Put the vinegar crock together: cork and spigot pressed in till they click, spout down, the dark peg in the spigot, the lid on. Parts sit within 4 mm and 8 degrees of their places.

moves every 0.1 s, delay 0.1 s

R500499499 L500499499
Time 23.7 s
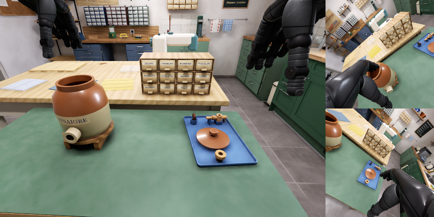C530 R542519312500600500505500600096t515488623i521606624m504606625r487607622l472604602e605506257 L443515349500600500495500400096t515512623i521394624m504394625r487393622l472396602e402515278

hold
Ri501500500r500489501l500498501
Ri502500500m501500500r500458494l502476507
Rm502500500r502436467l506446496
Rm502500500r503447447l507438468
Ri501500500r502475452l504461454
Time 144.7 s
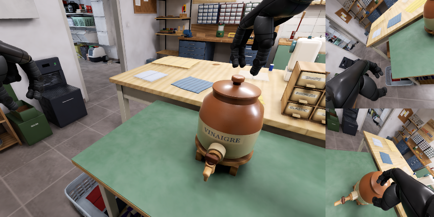C531 R546524338500600500487500599041t515519624i524574625m506575625r490540566l479539560e601509265 L428536326492600501486500401034t515478624i524429625m506429625r490460566l479461559e377532261

hold
hold
hold
hold
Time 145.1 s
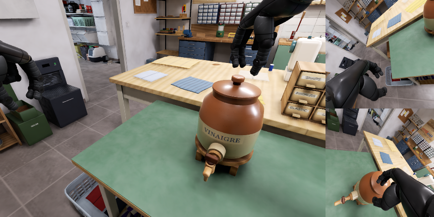C531 R546524338500600500487500599041t515519624i524574625m506575625r490540566l479539560e601509265 L428536326492600501486500401034t515478624i524429625m506429625r490460566l479461559e377532261

hold
hold
hold
hold
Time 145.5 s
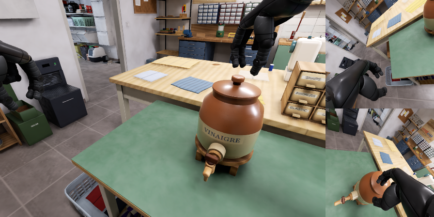C531 R546524338500600500487500599041t515519624i524574625m506575625r490540566l479539560e601509265 L428536326492600501486500401034t515478624i524429625m506429625r490460566l479461559e377532261

done
